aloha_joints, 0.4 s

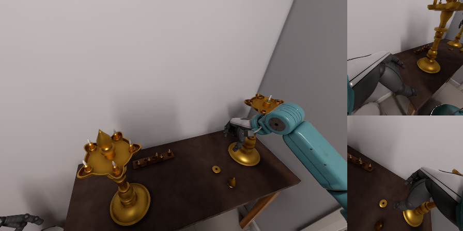R joints 10 47 8 123 47 -83 29, 448 -360 219, 1 16 -99, 99 -10 0, 39, tips 15 10 125, 15 84 126, 6 44 74. L joints -16 53 13 107 101 -59 -9, 362 315 149, -18 -64 -74, -96 26 0, 48, tips 15 -4 125, 15 -90 126, 6 -44 74. Torso joints 324. Base. Head -18 38. Camera 144 -27 652, 75 -24 -62, -31 -95 0
[-0.273, 0.925, 0.228, 1.869, 1.759, -1.023, -0.160, 0.50, 0.015, -0.004, 0.125, 0.015, -0.090, 0.126, 0.006, -0.044, 0.074, 0.168, 0.828, 0.141, 2.147, 0.817, -1.453, 0.501, 0.41, 0.015, 0.010, 0.125, 0.015, 0.084, 0.126, 0.006, 0.044, 0.074, 0.324, 0.000, 0.000, 0.000, -0.313, 0.663]

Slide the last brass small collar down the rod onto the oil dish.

[-0.272, 0.925, 0.228, 1.869, 1.759, -1.023, -0.160, 0.50, 0.015, -0.004, 0.125, 0.015, -0.090, 0.126, 0.006, -0.044, 0.074, 0.074, 0.733, -0.014, 2.002, 0.628, -1.204, 0.364, 0.41, 0.015, 0.009, 0.125, 0.015, 0.084, 0.126, 0.006, 0.044, 0.074, 0.324, 0.000, 0.000, 0.000, -0.312, 0.663]
